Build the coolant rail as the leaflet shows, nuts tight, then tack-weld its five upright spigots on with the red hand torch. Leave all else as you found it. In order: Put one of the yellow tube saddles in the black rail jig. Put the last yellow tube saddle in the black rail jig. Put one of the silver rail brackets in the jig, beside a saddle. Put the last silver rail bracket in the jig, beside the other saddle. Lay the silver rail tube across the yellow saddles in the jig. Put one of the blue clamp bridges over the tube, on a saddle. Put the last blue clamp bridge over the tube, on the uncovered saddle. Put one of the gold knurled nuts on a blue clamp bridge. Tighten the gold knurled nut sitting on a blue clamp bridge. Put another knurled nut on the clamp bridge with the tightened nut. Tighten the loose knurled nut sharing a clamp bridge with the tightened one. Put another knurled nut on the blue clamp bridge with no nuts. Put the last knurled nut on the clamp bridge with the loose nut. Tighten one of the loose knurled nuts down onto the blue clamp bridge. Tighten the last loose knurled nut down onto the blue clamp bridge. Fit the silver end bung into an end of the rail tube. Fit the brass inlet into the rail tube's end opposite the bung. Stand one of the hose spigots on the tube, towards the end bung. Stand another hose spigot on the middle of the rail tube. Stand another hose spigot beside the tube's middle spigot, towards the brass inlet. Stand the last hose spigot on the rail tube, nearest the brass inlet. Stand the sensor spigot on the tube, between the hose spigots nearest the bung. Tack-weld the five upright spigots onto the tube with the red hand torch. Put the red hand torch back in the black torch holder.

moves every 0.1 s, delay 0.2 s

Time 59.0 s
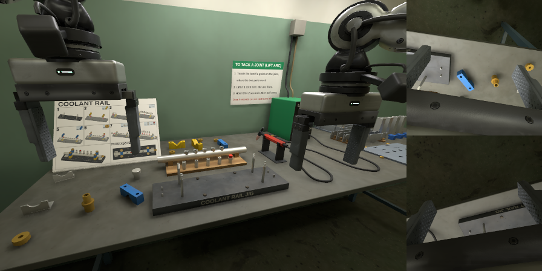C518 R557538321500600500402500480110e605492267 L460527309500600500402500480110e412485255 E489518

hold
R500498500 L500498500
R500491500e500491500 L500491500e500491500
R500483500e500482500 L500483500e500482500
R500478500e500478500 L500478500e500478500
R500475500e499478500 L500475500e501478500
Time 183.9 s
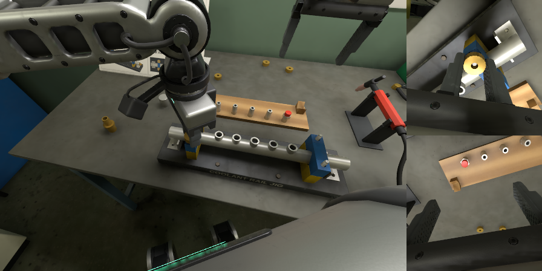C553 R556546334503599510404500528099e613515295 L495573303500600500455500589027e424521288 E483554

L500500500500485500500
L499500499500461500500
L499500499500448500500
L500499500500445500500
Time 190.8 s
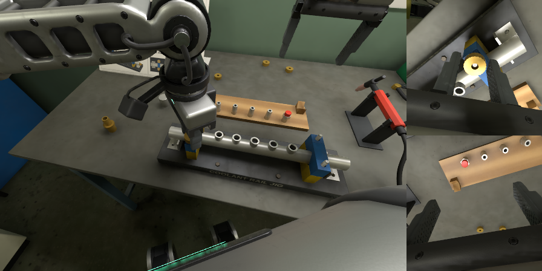C553 R556546334503599510404500528099e613515295 L495574302500600500453500588036e424521288 E483554

L500500501500445500500
L500500500500444500500
L500500500500444500500
L499500500500444500500
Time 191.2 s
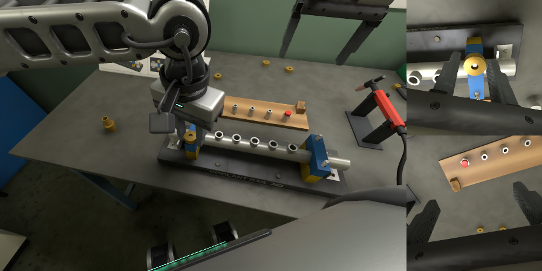C553 R556546334503599510404500528099e613515295 L495574302500600500408500538036e424520288 E483554

L499500500500444500500
L500500500500444500500
L500500500500444500500e501492499
L500500500500444500500
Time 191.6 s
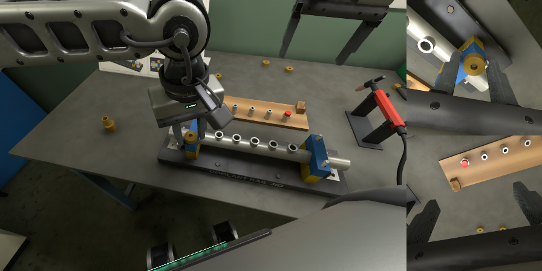C553 R556546334503599510404500528099e613515295 L494574302500600500411500455036e424518288 E483554

L500500500501444500500
L500500500501444500500
L500500500500444500500
L500500500500444500500
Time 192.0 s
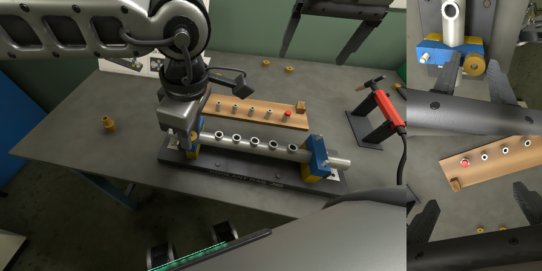C553 R556546334503599510404500528099e613515295 L494574302500600500476500403036e424515287 E483554

L500500500500444499500e501490498
L500500499500444499500
L500499500500444500500
L500500500500444500500
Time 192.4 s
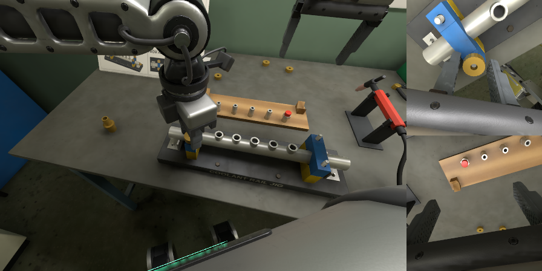C553 R556546334503599510404500528099e613515295 L494574302500600500558500419036e424512287 E483554

L500500500500444500500
L500500500500444500500
L500500500500444500500
L500500500500444500500
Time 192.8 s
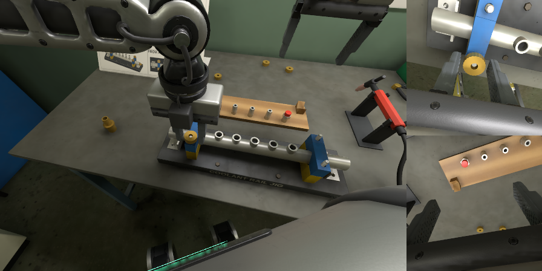C553 R556546334503599510404500528099e613515295 L494574302500600500600500491036e425508286 E483554

L500499500500445500500
L501500500500445500500e505485496
L501500500500444500500
L500500500500449500500
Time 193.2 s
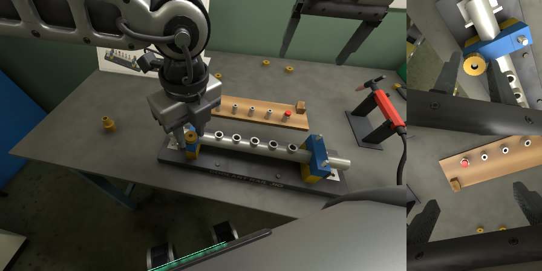C553 R556546334503599510404500528099e613515295 L494574302500600500572500569036e426504285 E483554

L499500500500470500500
L500500500500491500464
hold
hold
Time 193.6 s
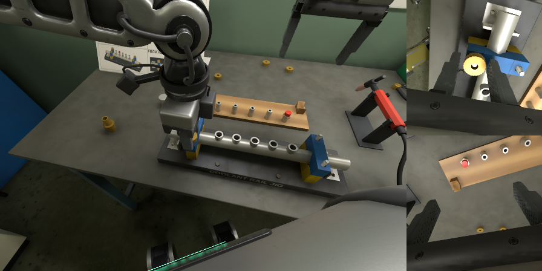C553 R556546334503599510404500528099e613515295 L494574302500600500522500598036e428499283 E483554

hold
L500500500500505500500
L500500499500526500500
L500500499500547500500
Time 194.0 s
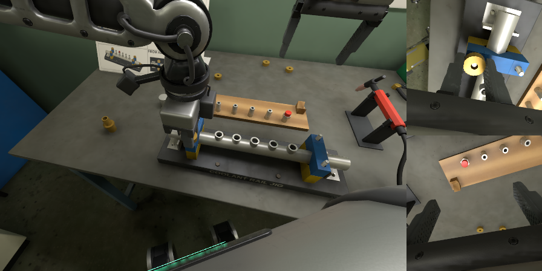C553 R556546334503599510404500528099e613515295 L494574302500600501522500598027e428499283 E483554

L500500500499555500500
L500500500500556500500
L500500500500556500500
L500500500500556501500
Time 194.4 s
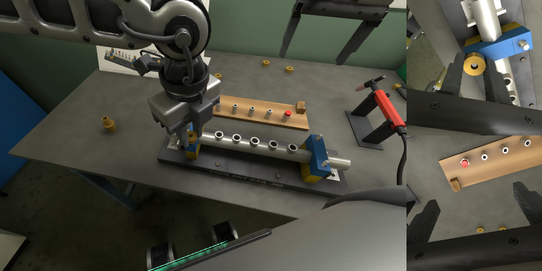C553 R556546334503599510404500528099e613515295 L494574302500600500579500561027e426503285 E483554

L500500500500556501500
L500500500500556500500
L500500500500556500500
L500500500500556500500
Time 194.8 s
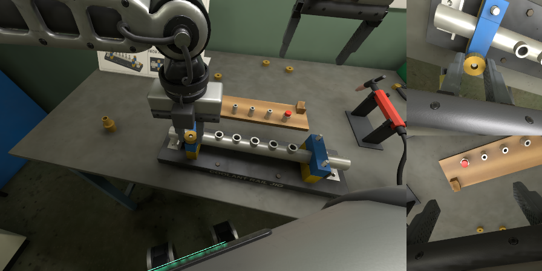C553 R556546334503599510404500528099e613515295 L494574302500600500600500490027e425508286 E483554

L500500500500556500500
L500500500500556500500
L501500500500556500500
L501500500500556500500e501504501
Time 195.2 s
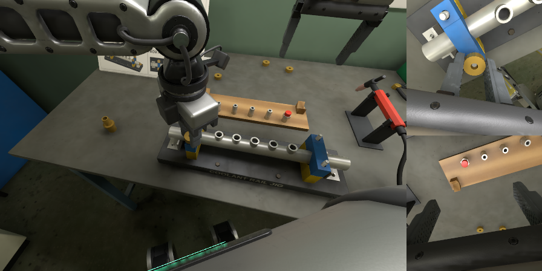C553 R556546334503599510404500528099e613515295 L494574302500600500548500412027e424512287 E483554

L501500500500556500500
L501500500500556500500
L501500499500556500500
L501500499500556500500
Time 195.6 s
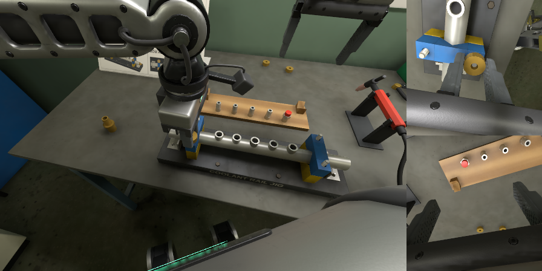C553 R556546334503599510404500528099e613515295 L494574302500600500465500406027e424515287 E483554

L501500499500556500500
L500500499500556500500
L500500499500557500500
L500500499500557500500
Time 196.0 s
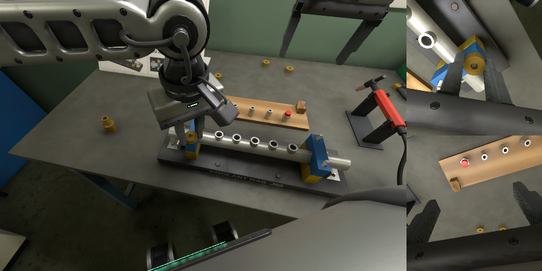C553 R556546334503599510404500528099e613515295 L494574303500600500406500465027e424518288 E483554

L500500499500556500500
L500500499500556500500e500500500
L500500499500556500500
L500500499500551500500
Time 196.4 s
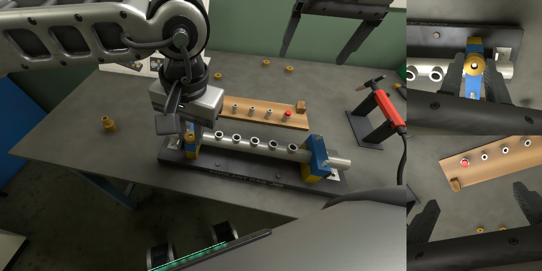C553 R556546334503599510404500528099e613515295 L494574303500600500413500549027e423521288 E483554

L500500499500530500500
hold
L500500499500501500500
hold
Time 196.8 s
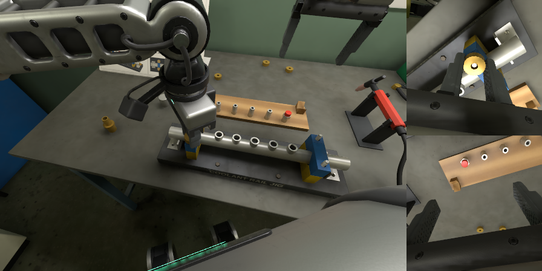C553 R556546334503599510404500528099e613515295 L494574302500600500454500589027e424521288 E483554

L500500499500500500510
hold
L500500500
hold
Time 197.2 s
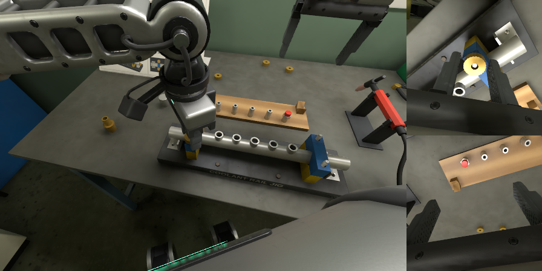C553 R556546334503599510404500528099e613515295 L494574302500600500455500589037e424521288 E483554

L500500501500494500500
L500500500500474500500
L500500500500454500500
L500500500500446500500
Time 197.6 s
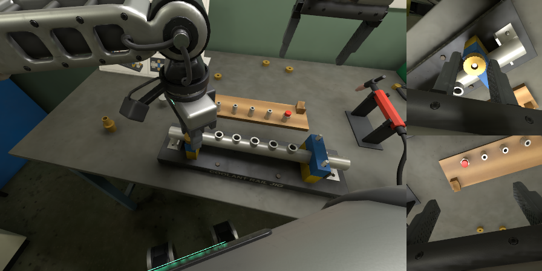C553 R556546334503599510404500528099e613515295 L494574302500600500452500587037e424521288 E483554

L500500500500444500500
L500500500500444500500
L500500500500445500500
L499500500500445500500
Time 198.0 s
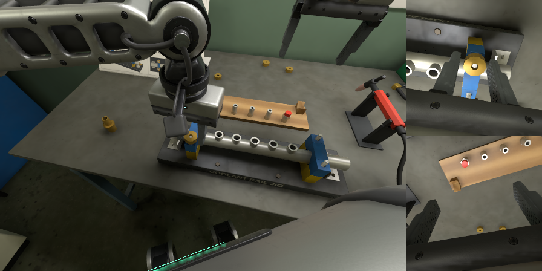C553 R556546334503599510404500528099e613515295 L495574302500600500402500518037e424520288 E483554

L499500500500444500500
L500500500500444500500
L500500500500445500500e501492499
L500500500500445500500
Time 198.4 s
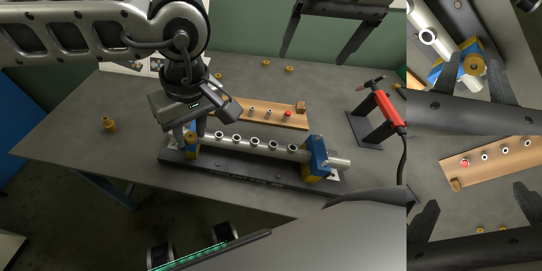C553 R556546334503599510404500528099e613515295 L494574302500600500422500438037e424518288 E483554

L500500500501444500500
L500500500500444500500
L500500500500445500500
L500500500501445500500
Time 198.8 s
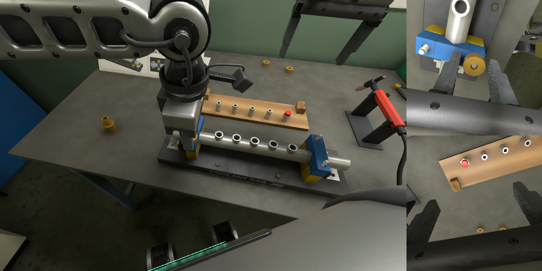C553 R556546334503599510404500528099e613515295 L494574302500600500495500400037e424515287 E483554

L500500499501445499500e501490498
L500500500500444499500
L500500500500444500500
L500500500500445500500
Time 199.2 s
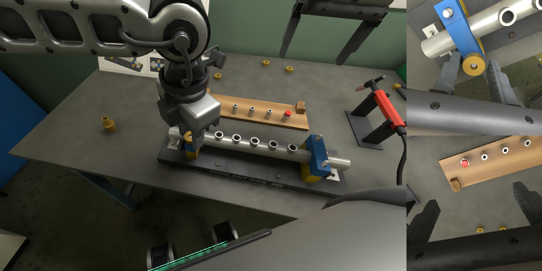C553 R556546334503599510404500528099e613516295 L494574302500600501572500430037e424512287 E483554

L501499500500445500500
L500500500500444500500
L500500500500450500500
L500500500500471500500
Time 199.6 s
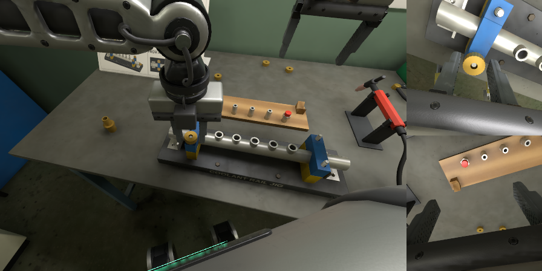C553 R556546334503599510404500528099e613515295 L494574302500600500600500498037e425508286 E483554

L500500500500491500463
L500500500
L500500500500500500500
hold
